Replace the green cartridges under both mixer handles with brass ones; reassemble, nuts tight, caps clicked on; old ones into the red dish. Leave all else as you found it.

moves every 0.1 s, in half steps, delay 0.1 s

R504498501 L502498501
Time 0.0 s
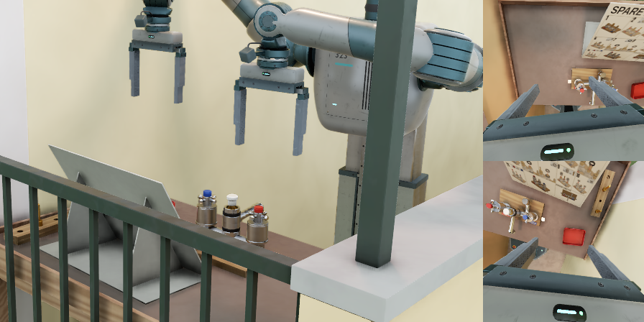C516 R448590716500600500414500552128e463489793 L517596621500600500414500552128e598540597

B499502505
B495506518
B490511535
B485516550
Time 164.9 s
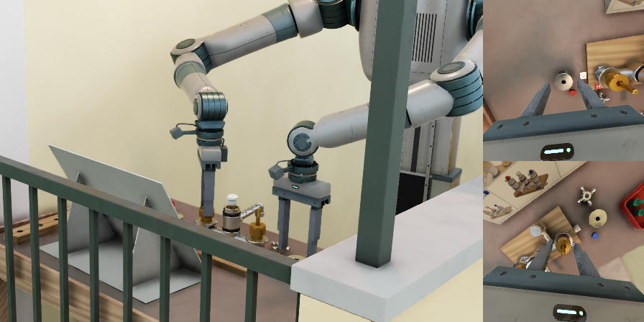C516 R484653684500600500486500599054e469568766 L538661637500600500424500565069e617560628

R499382504500490500500
R494380510500480500515
R476408525502470499500
R459450538502464499500
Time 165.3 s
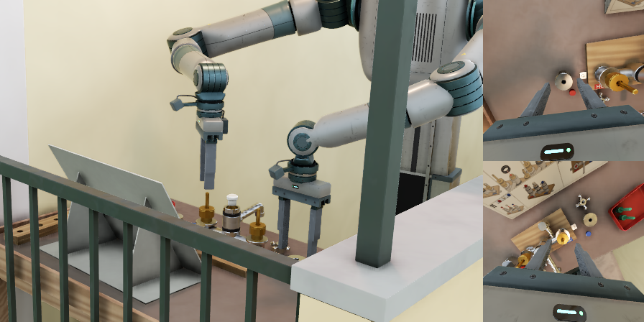C516 R484634685500600499478500598069e466561767 L538661637500600500424500565069e617560628

R444508553502460499500
R437556558500458500500
R437590558500458500500
R440602554500458500500
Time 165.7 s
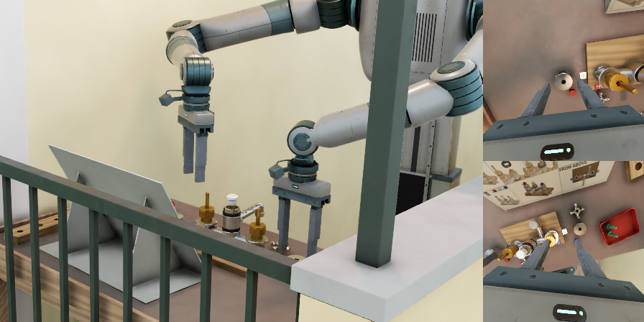C516 R474636693500600500456500590069e465556776 L538660637500600500424500565069e617560628

R449606547500458500500
R455602541501458502500
R469582531499458502500
R479558522499460502500
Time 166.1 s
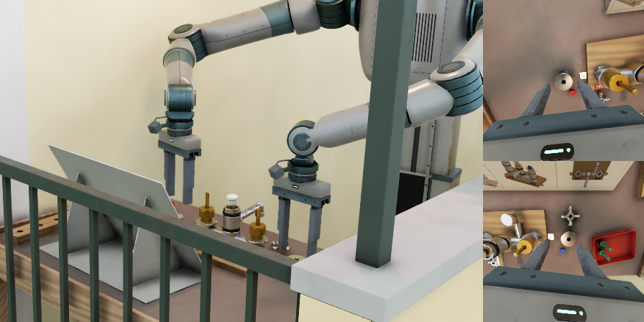C516 R465653700501600500438500578069e466560781 L538660637500600500424500565069e617560627

R491530511499472502500
hold
hold
R502498501500498500500
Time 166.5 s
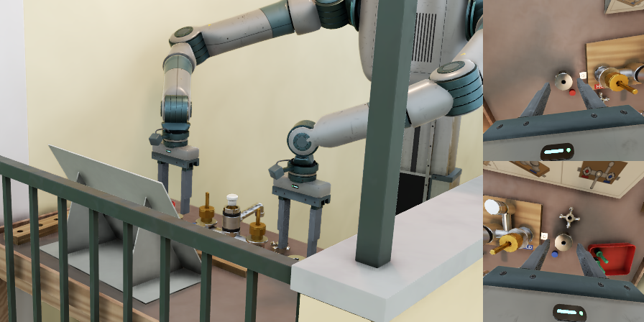C516 R462660703500600500424500565069e466561782 L538660637500600500424500565069e617560627

hold
R502498501500500500500
hold
R502502501 L502502501
R502510501 L502510501
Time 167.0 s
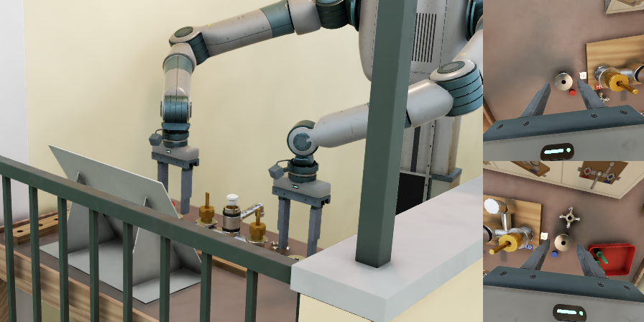C516 R462661703500600500424500565069e467561782 L538660637500600500424500565069e617560628

R502526501 L502526501
R502542499 L502544501
R502548499 L501550502
R502542501 L502544501
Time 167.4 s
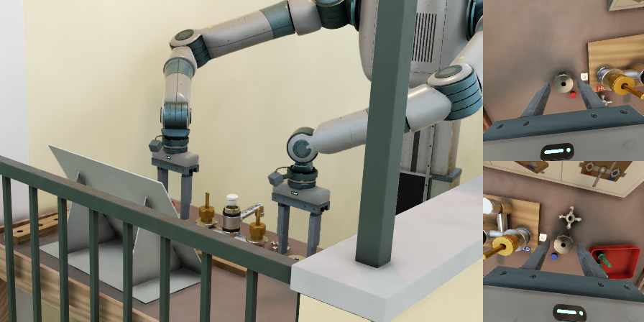C516 R462666703500600500424500565069e467563781 L538666637500600500424500565069e616562629

R502528501 L502528499
R502514501 L504514501
hold
L502500501
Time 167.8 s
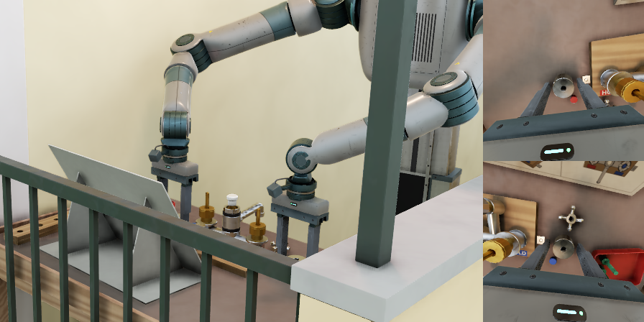C516 R462671703500600500424500565069e468566780 L538671637500600500424500565069e615566631

hold
R502498501500500500468 L502498501500500500468
hold
hold
hold
